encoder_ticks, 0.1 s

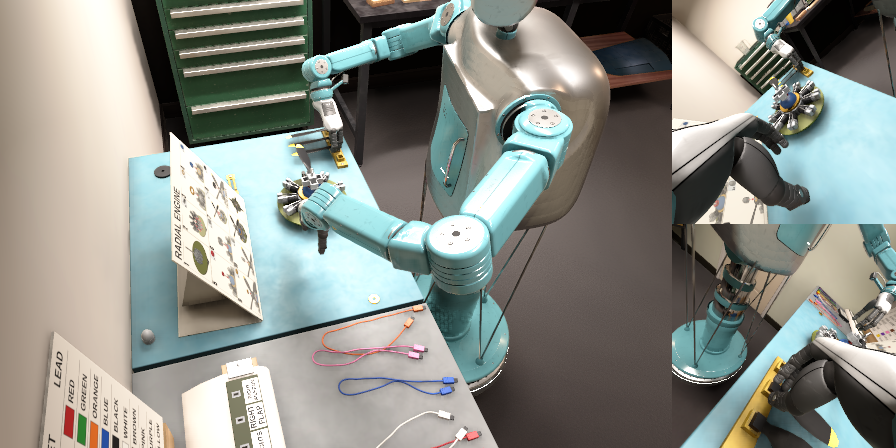R joints 29 54 -34 100 92 -82 -74, 367 -274 36, -5 -3 -100, -18 98 -2, 12, tips 15 33 125, 21 60 126, 4 60 126. L joints 89 52 -100 104 101 -42 -33, 458 160 113, 0 0 -100, -26 97 0, 63, tips 15 -8 125, 22 -86 126, 4 -85 125. Torso joints 335. Base. Camera 509 935 962, -9 -69 -72, -99 11 2
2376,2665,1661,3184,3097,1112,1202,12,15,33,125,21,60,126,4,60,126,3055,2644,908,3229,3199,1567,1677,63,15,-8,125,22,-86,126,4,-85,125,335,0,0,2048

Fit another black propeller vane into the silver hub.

2376,2665,1661,3182,3097,1112,1201,0,15,36,124,21,56,125,4,59,125,3055,2644,908,3229,3199,1567,1678,63,15,-7,125,22,-86,126,4,-85,125,335,0,0,2048
